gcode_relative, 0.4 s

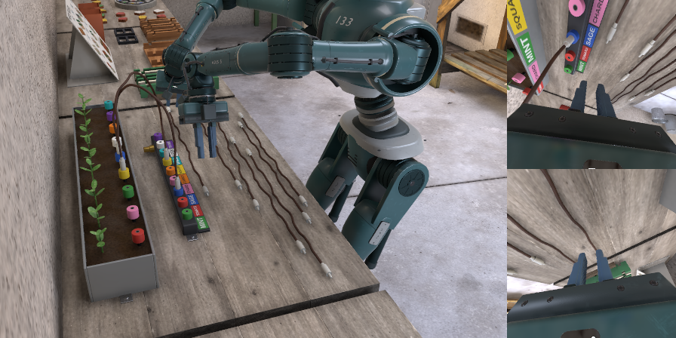R 486 -351 80, 3 -49 -87, 96 -22 16, 19. L 489 118 141, 6 46 -89, -99 -11 -13, 19. Base. Camera 729 1196 744, -27 -82 -51, -95 31 0

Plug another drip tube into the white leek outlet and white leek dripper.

T1 G91 G1 X2.5 Y-54.6 Z-11.3 A-10.6 B8.5 C6.9 S18.7
T2 G91 G1 X-2.6 Y-56.0 Z-43.3 A13.4 B3.5 C-2.4 S18.6
